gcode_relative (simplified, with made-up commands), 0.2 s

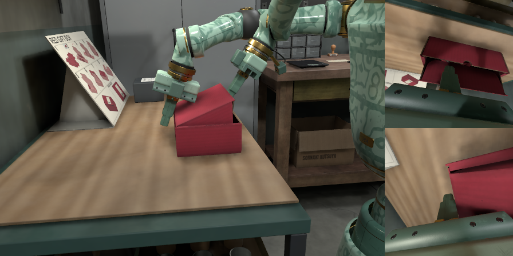R 655 -84 911, 36 -1 -93, -93 -1 -36, 0. L 488 -88 967, 56 0 -83, 0 100 0, 0. Base. Camera 628 738 1163, -5 -95 -32, -100 7 -4

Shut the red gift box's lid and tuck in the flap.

T1 G91 G1 X0.0 Y0.0 Z0.0 A0.1 B-0.1 C-0.1 S0.0
T2 G91 G1 X-5.3 Y3.3 Z6.3 A0.0 B0.4 C0.2 S0.0
